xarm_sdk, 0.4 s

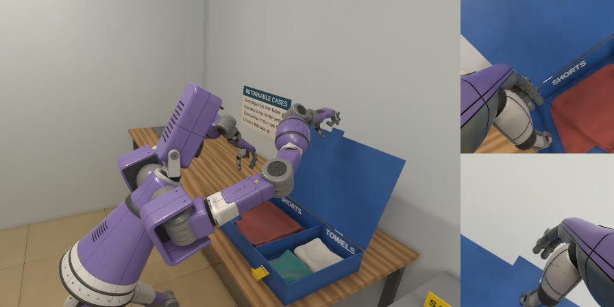R 767 -67 470, 68 0 -74, 74 0 68, 62, tips 15 8 124, 24 85 125, 7 85 125, -10 40 66. L 501 125 263, 0 0 -100, -100 0 0, 43, tips 14 -18 124, 24 -76 126, 7 -76 126, -10 -40 66. Base. Camera -167 -859 789, 47 80 -37, 87 -49 6
right.set_servo_cartesian([767.4, -66.7, 469.7, 137.3, 0.1, 89.7])
right.set_gripper_position(549)
right.move_thumb(14.7, 8.3, 124.3)
right.move_index(24.0, 85.4, 125.4)
right.move_middle(6.6, 85.3, 125.3)
right.move_ring(-10.0, 40.3, 65.6)
left.set_servo_cartesian([501.2, 125.3, 263.3, -179.9, -0.3, -90.2])
left.set_gripper_position(385)
left.move_thumb(14.5, -17.5, 124.4)
left.move_index(23.8, -76.2, 125.8)
left.move_middle(6.6, -75.7, 125.8)
left.move_ring(-10.0, -40.2, 65.9)
base.move(0.0, 0.0, 0.0)

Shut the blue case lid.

right.set_servo_cartesian([771.3, -67.2, 469.3, 137.3, 0.1, 89.7])
right.set_gripper_position(534)
right.move_thumb(14.8, 9.0, 124.2)
right.move_index(24.0, 84.4, 125.4)
right.move_middle(6.6, 84.3, 125.3)
right.move_ring(-10.0, 41.1, 65.2)
left.set_servo_cartesian([501.6, 125.3, 263.2, -179.9, -0.3, -90.2])
left.set_gripper_position(382)
left.move_thumb(14.7, -18.1, 124.4)
left.move_index(23.7, -76.4, 125.9)
left.move_middle(6.6, -75.8, 125.7)
left.move_ring(-10.0, -40.2, 65.8)
base.move(0.2, 0.0, 0.0)
